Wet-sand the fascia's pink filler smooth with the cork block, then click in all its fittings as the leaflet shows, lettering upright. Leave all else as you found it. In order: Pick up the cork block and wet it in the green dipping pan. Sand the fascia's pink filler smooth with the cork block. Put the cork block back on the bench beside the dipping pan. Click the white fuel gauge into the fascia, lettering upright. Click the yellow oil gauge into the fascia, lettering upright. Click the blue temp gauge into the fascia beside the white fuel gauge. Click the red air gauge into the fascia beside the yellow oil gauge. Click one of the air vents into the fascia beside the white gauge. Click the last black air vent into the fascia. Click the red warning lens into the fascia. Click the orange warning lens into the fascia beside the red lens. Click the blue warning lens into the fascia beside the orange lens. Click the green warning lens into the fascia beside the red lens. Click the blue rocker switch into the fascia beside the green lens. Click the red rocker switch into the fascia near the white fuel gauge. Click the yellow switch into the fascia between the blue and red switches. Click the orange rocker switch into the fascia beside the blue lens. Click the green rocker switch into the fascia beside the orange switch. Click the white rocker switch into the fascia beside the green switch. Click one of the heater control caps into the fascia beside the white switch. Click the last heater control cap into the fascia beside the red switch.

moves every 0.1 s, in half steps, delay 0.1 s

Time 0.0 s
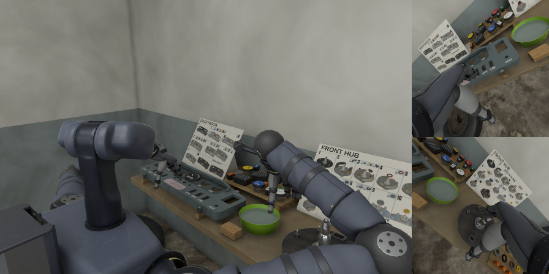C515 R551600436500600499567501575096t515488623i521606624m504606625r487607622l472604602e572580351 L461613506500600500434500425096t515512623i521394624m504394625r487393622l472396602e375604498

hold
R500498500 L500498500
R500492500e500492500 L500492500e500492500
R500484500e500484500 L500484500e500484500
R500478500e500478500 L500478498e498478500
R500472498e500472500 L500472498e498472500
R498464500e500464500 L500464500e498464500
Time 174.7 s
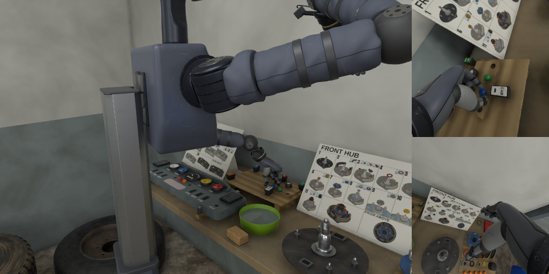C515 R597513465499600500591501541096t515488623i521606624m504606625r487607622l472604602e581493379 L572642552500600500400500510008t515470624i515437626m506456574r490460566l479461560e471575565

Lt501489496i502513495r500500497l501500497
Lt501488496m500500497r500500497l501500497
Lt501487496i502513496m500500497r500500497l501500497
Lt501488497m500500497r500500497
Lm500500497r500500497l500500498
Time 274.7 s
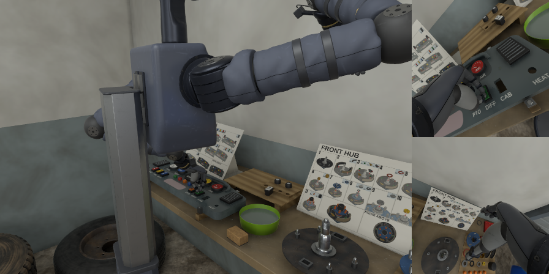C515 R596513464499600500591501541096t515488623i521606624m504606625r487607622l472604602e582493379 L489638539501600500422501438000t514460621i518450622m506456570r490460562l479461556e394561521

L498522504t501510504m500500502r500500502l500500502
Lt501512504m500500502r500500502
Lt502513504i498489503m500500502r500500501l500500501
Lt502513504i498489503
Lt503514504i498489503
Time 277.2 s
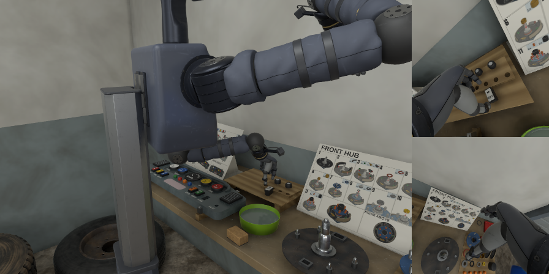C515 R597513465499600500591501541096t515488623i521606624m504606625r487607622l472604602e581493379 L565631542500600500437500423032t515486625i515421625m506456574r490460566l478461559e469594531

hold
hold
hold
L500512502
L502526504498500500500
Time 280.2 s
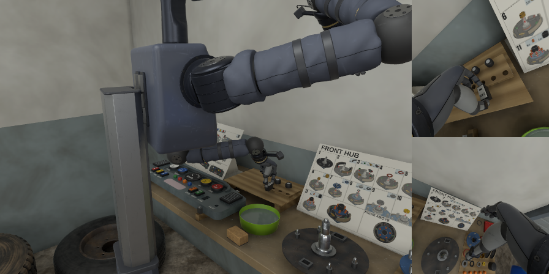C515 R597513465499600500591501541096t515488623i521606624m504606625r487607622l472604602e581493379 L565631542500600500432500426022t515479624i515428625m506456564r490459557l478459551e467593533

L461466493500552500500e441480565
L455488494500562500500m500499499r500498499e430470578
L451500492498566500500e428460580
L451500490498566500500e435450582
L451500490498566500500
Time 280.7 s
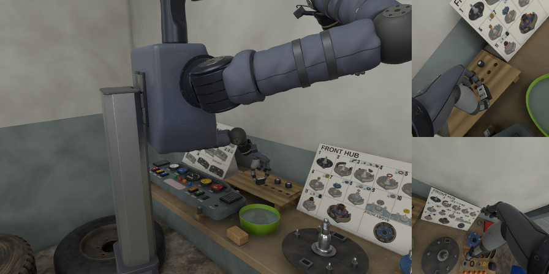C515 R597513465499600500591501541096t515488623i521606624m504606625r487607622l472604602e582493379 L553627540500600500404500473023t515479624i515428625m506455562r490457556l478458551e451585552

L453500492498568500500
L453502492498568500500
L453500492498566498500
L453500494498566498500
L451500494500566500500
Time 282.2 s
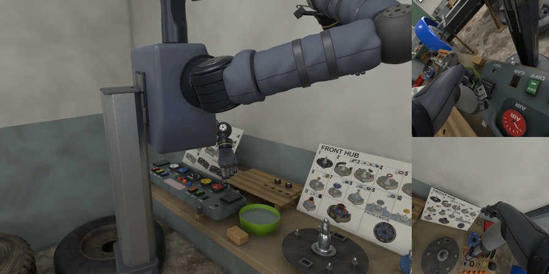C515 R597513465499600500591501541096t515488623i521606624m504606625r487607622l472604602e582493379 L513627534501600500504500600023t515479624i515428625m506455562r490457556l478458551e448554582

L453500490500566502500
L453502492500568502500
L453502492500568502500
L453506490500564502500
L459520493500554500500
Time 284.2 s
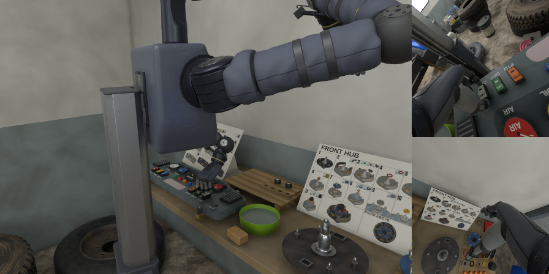C515 R597513465499600500591501541096t515488623i521606624m504606625r487607622l472604602e582493379 L496640531500600501577499564023t515479624i515428625m506455562r490457556l478458551e455562578

L500508500
hold
hold
Lt501484497i502516497
Lt500494499i500505499
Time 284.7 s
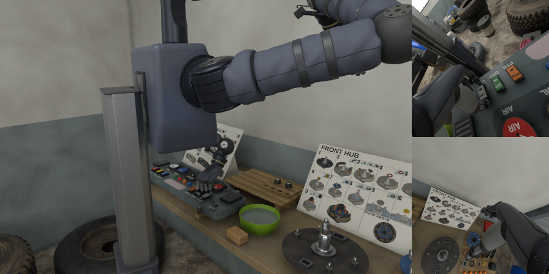C515 R597513465499600500591501541096t515488623i521606624m504606625r487607622l472604602e582493379 L496641531500600501577499564023t515479624i515428625m506455562r490457556l478458551e455562577

Lt500501500i500499500
Lt500502500i500498500
Lt500503500i500497500
Lt500504500i500496500
Lt500505500i500495500m500501505r500502503l501502502
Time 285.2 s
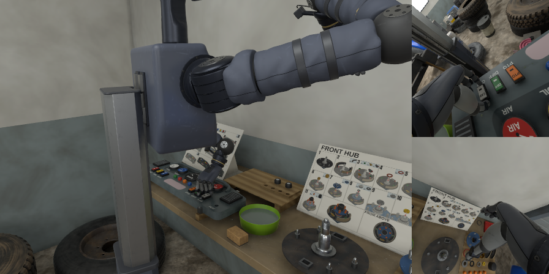C515 R597513465499600500591501541096t515488623i521606624m504606625r487607622l472604602e582493379 L496641531500600501577499564029t515483624i515423625m506455562r490457556l478458551e455562578

Li500498500m500502507r500501503l500501503
Lt500502500i500498500m500502507r500502506l500502506
Lm500500506r500501503
L500496500m500500505l500500503
L500476500r500500502l501500502
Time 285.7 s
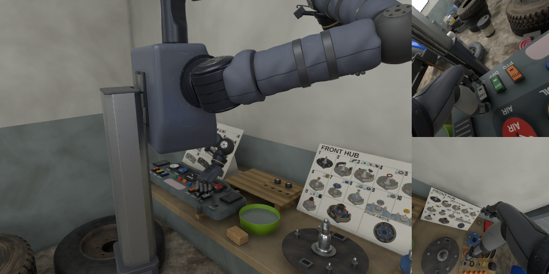C515 R597513465499600500591501541096t515488623i521606624m504606625r487607622l472604602e582493379 L496641531500600501577499564033t515486624i515420625m506456572r490459561l478461557e455562578

L500456500
L500468500r500500502
Lt500496500i500504500r500501503l500500501
L500502500t500488500i500512500
Lt500488500i500512500
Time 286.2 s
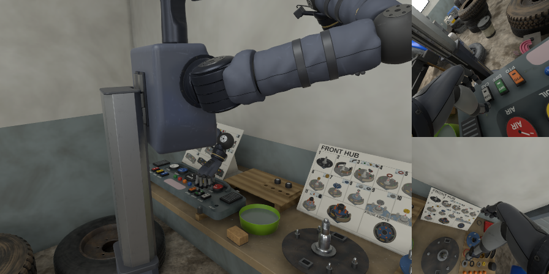C515 R597513465499600500591501541096t515488623i521606624m504606625r487607622l472604602e582493379 L496635531500600501577499564026t515482624i515425625m506457574r490460565l478461559e454560579

L500502498498500500500t500489500i500512500
L498502498t500491500i500505500
L498504500t500497500i500505500
Lt500497500i500503500
L500506500t501493498i501509498m500500499r500500499
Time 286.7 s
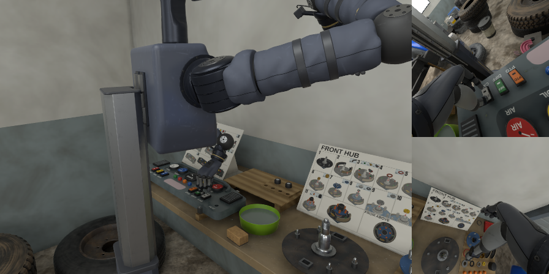C515 R597513465499600500591501541096t515488623i521606624m504606625r487607622l472604602e582493379 L496636531500600500577500564008t515470624i515437626m506457574r490460566l478461559e454560579

L500510500t500498500i500501500m500500501r500499500
L500516500m500500501
L500518500r500500501
L500518498
L502522500
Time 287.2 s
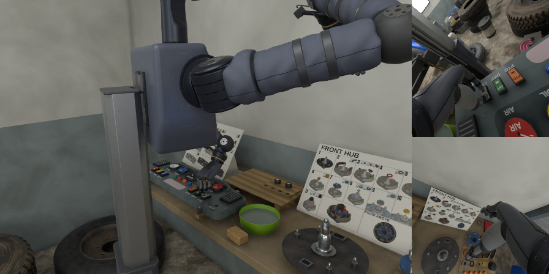C515 R596513465499600500591501541096t515488623i521606624m504606625r487607622l472604602e582493379 L496638531500600500577500564004t516467624i516440625m506457575r490460566l478461559e454561578

L502522500
L502524500t499501500i499497501
Lt499502500
Li499496501
hold
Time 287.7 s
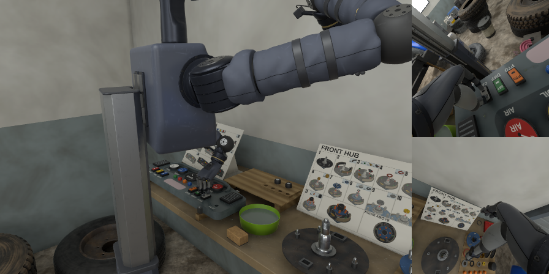C515 R596513464499600500591501541096t515488623i521606624m504606625r487607622l472604602e582493379 L496638530500600501577500564005t516468624i516441625m506457575r490460566l478461559e454561578

L502524502t499498500i499500500m500500499
L502520502t500496500i500502500r500500499
L502500500t500499500i500499500
L504474502500498500500t499507501i499492501
L525450506500488500500t499512501i499487501r500500501
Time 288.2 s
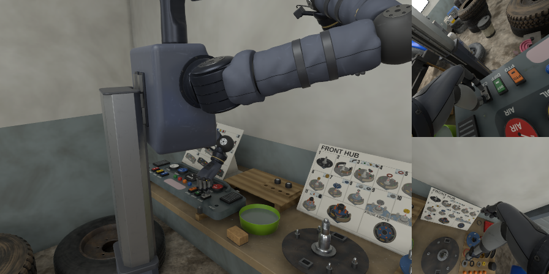C515 R597513465499600500591501541096t515488623i521606624m504606625r487607622l472604602e581493379 L496636531500600501577500564006t515468624i516439625m507457574r490460565l478461559e454560579

L549444512500474500500t499511501i499488501
L580464519500460500500t500507500
L609488527500448500500m500500501
L621500530500442500500
L621500532500442500500
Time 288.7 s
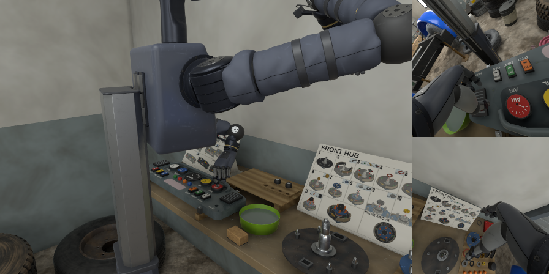C515 R597513465499600500591501541096t515488623i521606624m504606625r487607622l472604602e581493379 L519628536500600501546500589023t515480625i515427626m507457574r490460566l478461559e462561578

L621500532500442498500
L621500532500442498500
L619500530500440498500
L621500530502440498500
L621500530502442498500
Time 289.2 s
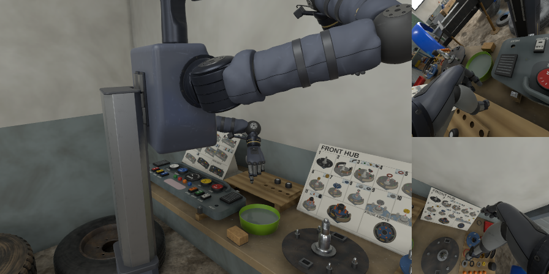C515 R597513465499600500591501541096t515488623i521606624m504606625r487607622l472604602e582493379 L552628544499600500492500600023t515480625i515427626m507457575r490460566l478461559e478566573

L621500532502442498500
L619500532502442498500e566496476
L615500530502444498500e568492476
L598504524502452498500e562492473
L578510520502462498500
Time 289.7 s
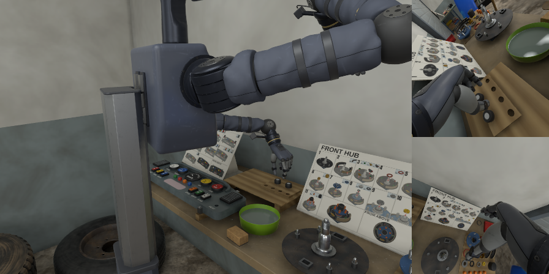C515 R597513465499600499591501541096t515488623i521606624m504606625r487607622l472604602e582493379 L583628552499600499444500583023t515480625i515427626m507457575r490460566l478461559e497565565

L543518512502478498500
L514524505
L500516502
hold
L500500500502500500500
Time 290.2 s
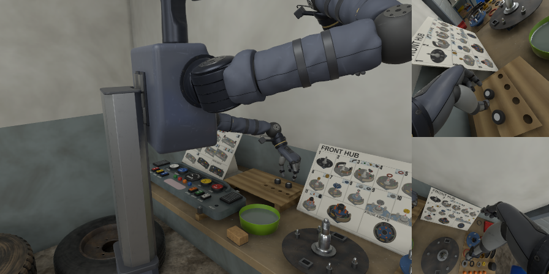C515 R597513465499600500591501541096t515488623i521606624m504606625r487607622l472604602e582493379 L589632553500600499437500577023t515480625i515427626m507457575r490460566l478461559e501565562

hold
L500500498
hold
L500504500
L502514498
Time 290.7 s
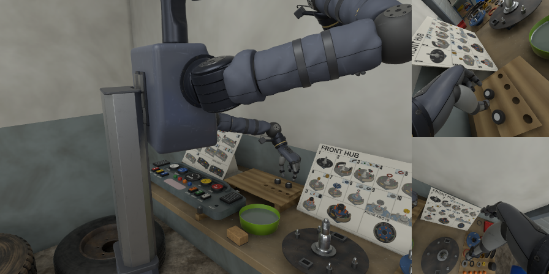C515 R597513465499600500591501541096t515488623i521606624m504606625r487607622l472604602e582493379 L589632553500600500437500577023t515480625i515427626m507457575r490460566l478461559e501565561

L504526496
L502534498
L500534500
L500526498
L500518500
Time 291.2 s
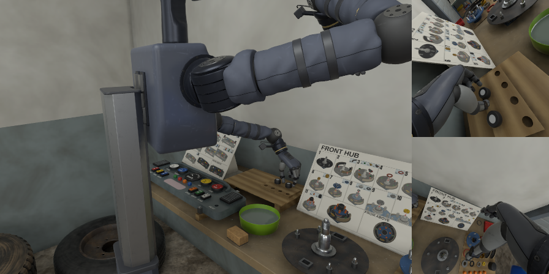C515 R597513465499600500591501541096t515488623i521606624m504606625r487607622l472604602e582493379 L590640552500600500437500577023t515480625i515427626m507457575r490460566l478461559e505566557

hold
hold
hold
Lt500494500i500506500
hold
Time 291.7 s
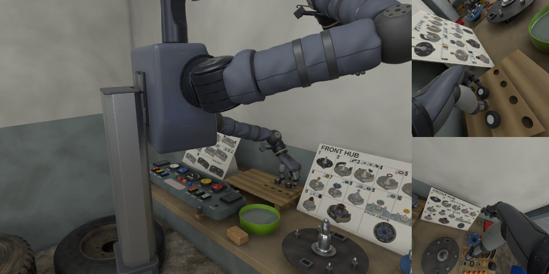C515 R597513465499600500591501541096t515488623i521606624m504606625r487607622l472604602e582493379 L590641552500600500437500577022t515479625i515428626m507457575r490460566l478461559e505566557

Lt500494500i500507500
Li500504499r500500499
Lt501492498i501509498m500500498r500500498l501500499
Lt501485496i502515496m500500497r500500497l501500497
Lt501483495i502516495m500500497r500500497
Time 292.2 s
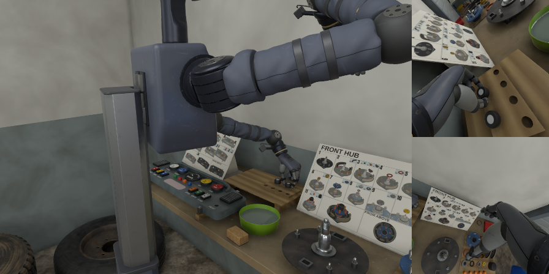C515 R597513465499600500591501541096t515488623i521606624m504606625r487607622l472604602e582493379 L590641553500600500437500577014t515474624i515433625m507457573r490460565l479461558e505566557

Lt501483495i502517495m500500497r500500497l500500497
Lt501484496i503516495m500500497r500500497
Lm500500497r500500497l500499498
Lt501485496m500500497r500500497l501499498
L500488500i502515496m500500497r500500497l501499498
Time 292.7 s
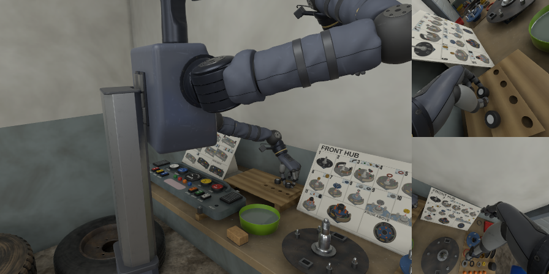C515 R597513465499600500591501541096t515488623i521606624m504606625r487607622l472604602e582493379 L590641553500600500437500577013t515473624i516434625m507456568r490460560l479460554e505566557

L500464500
L488444495500502498500t501486496i502514496m500500497r500499498l500500498
L467438485500506498500m500500497
L437454469500510500500i502514496l499499499
L408478456498516502500t501487497m500499498r499499499e413508541
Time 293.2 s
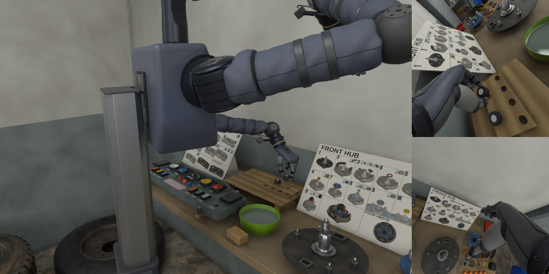C515 R597513465499600500591501541096t515488623i521606624m504606625r487607622l472604602e582493379 L583629549501600501440500580013t515473624i516433625m507456564r491459557l479459552e493567565

L391496447498520502500t501486497i502515496l500499499e405508536
L387502443498520500500e406504528
L387502441498520500500t501485496r500498499
L385502443498522500500t501487496i501513496
L387502443498522502500t501488497i501512497
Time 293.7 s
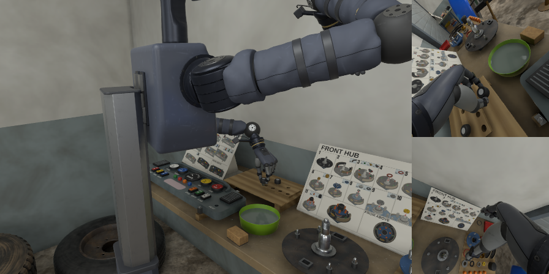C515 R597513465499600500591501541096t515488623i521606624m504606625r487607622l472604602e582493379 L552628535501600500456500590014t515473624i515434625m507455563r490457556l478458551e468567574

L387502443498522502500t501489497i501511497
L387502443500522500500t501488497i502512497
L387502445500520500500
L391502445498520502500
L395502447498520502500
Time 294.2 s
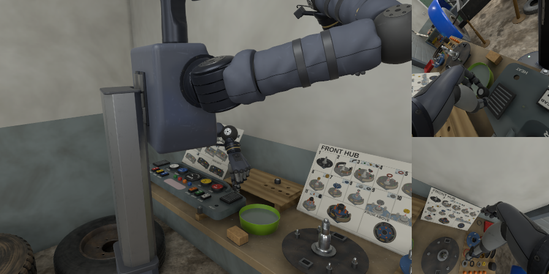C515 R597513465499600500591501541096t515488623i521606624m504606625r487607622l472604602e582493379 L521628520501600500474500597014t515473624i515434625m507455563r490457556l478458551e449562577

L412512457500516500500
L439528471500512500500
L466538483
L487534493
L498522498
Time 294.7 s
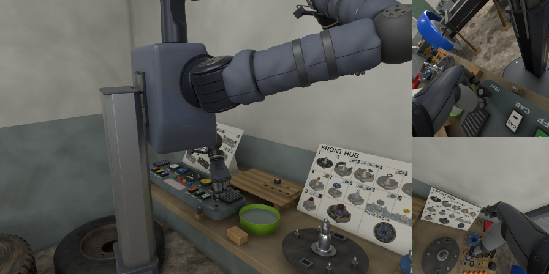C515 R597513465499600500591501541096t515488623i521606624m504606625r487607622l472604602e582493379 L507635513501600500483500599014t515473624i515434625m507455563r490457556l478458551e442561576

L502510500
hold
hold
hold
L498500504498500498500
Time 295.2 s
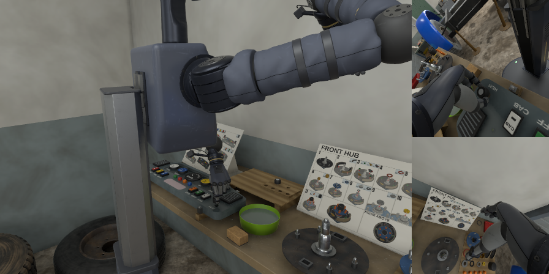C515 R597513465499600500591501541096t515488623i521606624m504606625r487607622l472604602e582493379 L507636513501600500483500599014t515473624i515434625m507455563r490457556l478458551e442562576

hold
L498502502498500498500
L500504500
L500506500
L500508500
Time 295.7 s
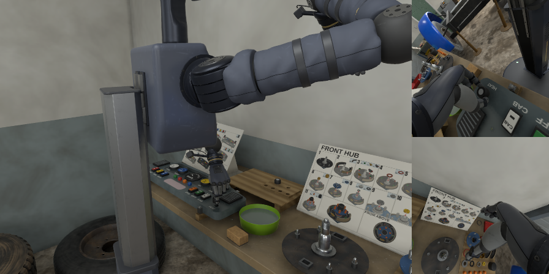C515 R597513465499600500591501541096t515488623i521606624m504606625r487607622l472604602e582493379 L507637514502600499483502599014t515473624i515434625m507455563r490457556l478458551e442561576

L500510500
L500512500
L500512500
L500510500
L498506500
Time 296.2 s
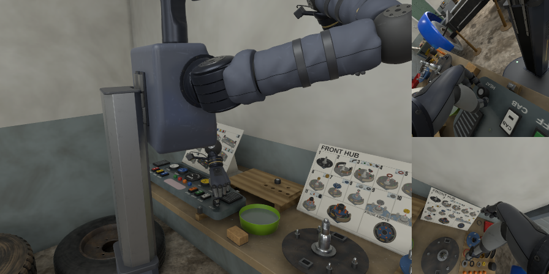C515 R597513465499600500591501541096t515488623i521606624m504606625r487607622l472604602e582493379 L507640514502600499483502599014t515473624i515434625m507455563r490457556l478458551e442562575

hold
hold
L500500500
hold
Lt500494499i501507499
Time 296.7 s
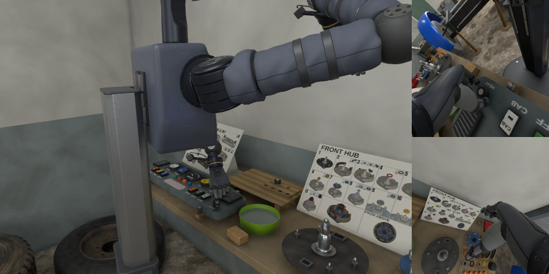C515 R597513465499600500591501541096t515488623i521606624m504606625r487607622l472604602e582493379 L507641514502600499483502599014t515473624i515434625m507455563r490457556l478458551e442562575

Lt499500500i500500501
Lt500502500i500499500
Lt500503500i500498499
Lt500504500i500497499
Lt500504500i500495500m500501503r500501502l500501501
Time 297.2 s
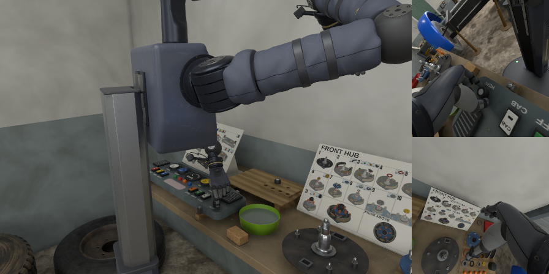C515 R597513465499600500591501541096t515488623i521606624m504606625r487607622l472604602e582493379 L507641514502600499483502599019t515477624i515431625m507455563r490457556l478458551e442562575

Li500496500m500501506r500503503l501503503
Lr500501505l500501504
Lm499500506r500501504l500501503
Lm499500506l500501506
L500486500r500500502
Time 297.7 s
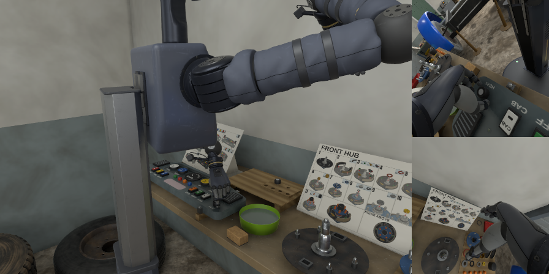C515 R597513465499600500591501541096t515488623i521606624m504606625r487607622l472604602e582493379 L507641514502600499483502599023t515479624i515426625m506457571r490459561l478461556e442562575

L500460500r500500502
L500456500r500500502
L500478500500500502500m500500501r500500502
L500498500t500495500i500505500r500501503
L500504500502500502500
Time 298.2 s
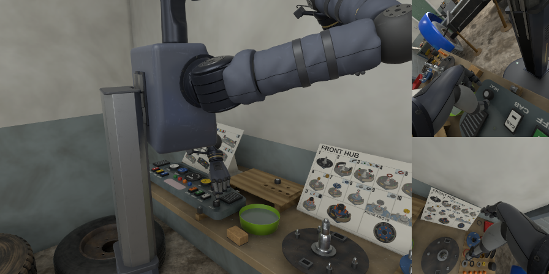C515 R597513465499600500591501541096t515488623i521606624m504606625r487607622l472604602e582493379 L507634514501600499483501599022t515479624i515427625m506457574r490460565l478461559e442560577

L500502500502500502500t500495500i500505500r500500501
L502502498t500496500i500505500
L502502498500500502500t500496500i500505500
L500502500t500496500i500505500
L500504500t500496500i500506500
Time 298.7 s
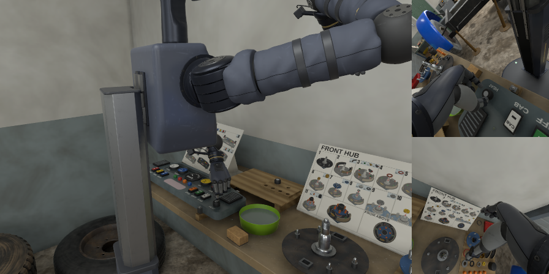C515 R597513465499600500591501541096t515488623i521606624m504606625r487607622l472604602e582493379 L507635514500600500483500599010t515471624i515435626m506457574r490460566l478461559e442561576

L500508500t500496500i500506500
L500514500t500496500i500506500
L500518500t500496500i501505500
L500518500t500496500
L498518502
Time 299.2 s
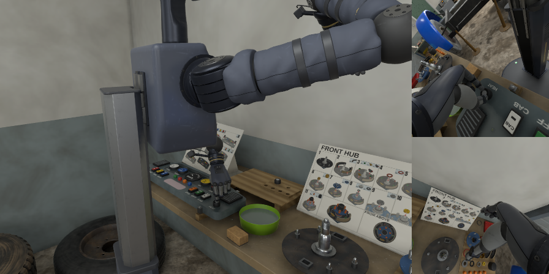C515 R597513465499600500591501541096t515488623i521606624m504606625r487607622l472604602e582493379 L507637513500600499483501599003t515467625i516442626m506457574r490460566l478461559e443562575

L496520504t500492497i501508497m500500499r500500499l501499499
L496522504t500492497m500500498r500500498
Lm500500497l501499498
L499522506r500500498l500500498
Lm500500498
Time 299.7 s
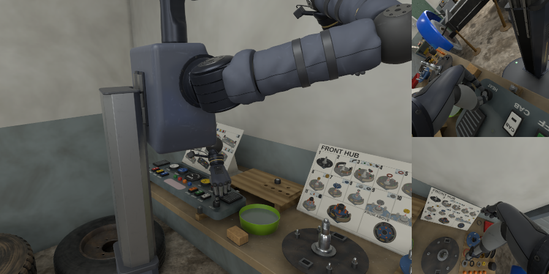C515 R596513464499600500591501541096t515488623i521606624m504606625r487607622l472604602e582493379 L507637513500600499483501599003t515468624i516443625m506456572r490460564l479460557e443562575

hold
hold
L499496506t501494499i501505499
L503470508500498500500t500501500i500496500m500500501r500500501l500500501
L530454520500486500500t500512501i499487500m500500502r500500502l500500502
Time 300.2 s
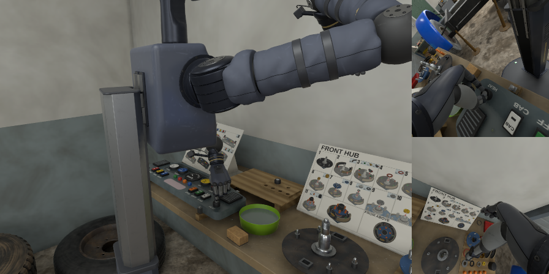C515 R597513465499600500591501541096t515488623i521606624m504606625r487607622l472604602e582493379 L507635514500600500482500598000t516464623i517446625m506456571r490460563l479461557e442561576

L555454536500472500500t499516501i498481501
L579470554500458500500t500511500m500500502r500500502l500500502
L598490570500450500500m500500502
L607500575500446500500
L607500577500446500500
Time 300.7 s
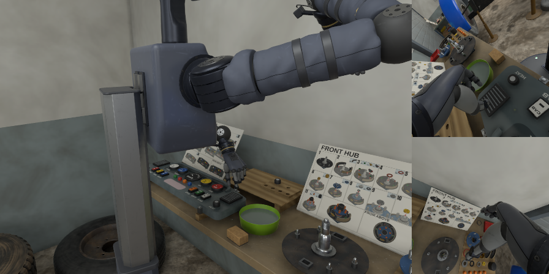C515 R597513465499600500591501541096t515488623i521606624m504606625r487607622l472604602e581493379 L530628528500600499446500584022t515479624i515427626m506456574r490460566l478461560e448561577

L605500576502446500500
L605500576502444500500
L605500576502444498500
L605500576502446498500
L605500576502446500500
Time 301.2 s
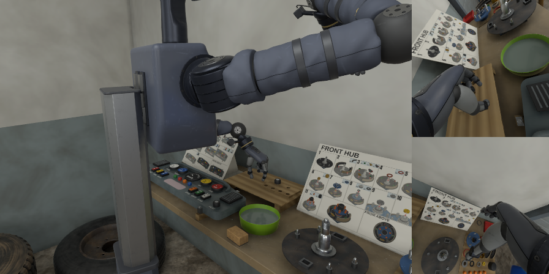C515 R597513465499600500591501541096t515488623i521606624m504606625r487607622l472604602e582493379 L559628549500600499412500547023t515479624i515427626m506456574r490460566l478461560e461568573

L600502572502446500500
L588504563502454500500
L570508550504464498500
L541516529504478498500
L513522511
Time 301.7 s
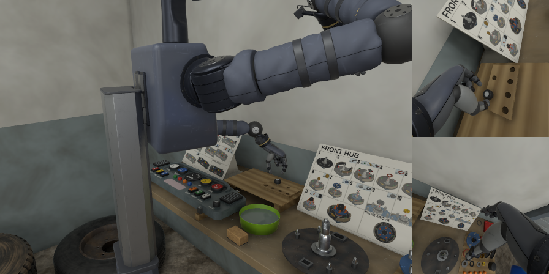C515 R597513465499600499591501541096t515488623i521606624m504606625r487607622l472604602e582493379 L580630563500600499401500511023t515479624i515427626m506456574r490460566l478461560e477572567

L500516502502498500500
hold
hold
hold
L502514500
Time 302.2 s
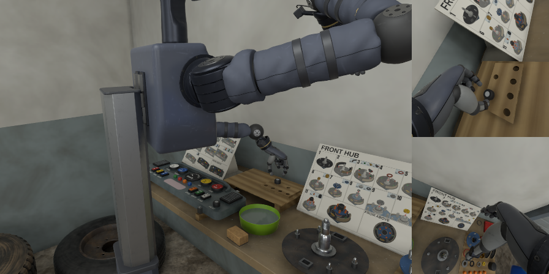C515 R597513465499600500591501541096t515488623i521606624m504606625r487607622l472604602e582493379 L580632564500600500400500510023t515479624i515427626m506456574r490460566l478461560e477573566

L500528502
L500534500
L500532500
L500526500
L500518500
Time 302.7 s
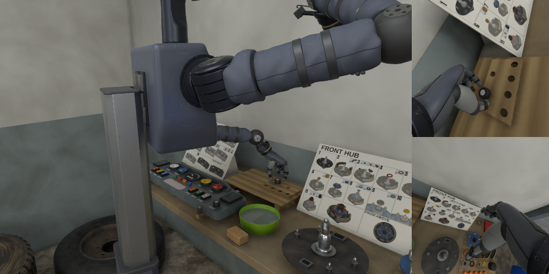C515 R597513465499600500591501541096t515488623i521606624m504606625r487607622l472604602e582493379 L580640564500600500401500510023t515479624i515427626m506456574r490460566l478461560e479575564

hold
L498504500
Lt500496500i500505500
Lt500495500i500506500
Li500506500
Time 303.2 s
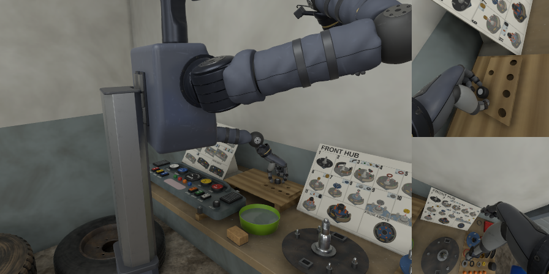C515 R597513465499600500591501541096t515488623i521606624m504606625r487607622l472604602e582493379 L580641564500600500401500510018t515476624i515430626m506456574r490460566l478461560e479575563

Lt500496500i500504500
hold
Lt500495499i501507498m500500499l501500499
Lt501489497i502514496m500500497r500500497l501500497
Lt501484495i502518494
